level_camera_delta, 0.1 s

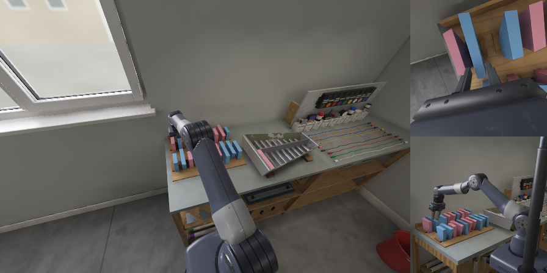R -179 635 707, -7 96 25, 96 0 27, 35. Base. Camera 760, 0 65 76, 100 0 0

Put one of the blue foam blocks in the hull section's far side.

R500515500500500500499 B500500500
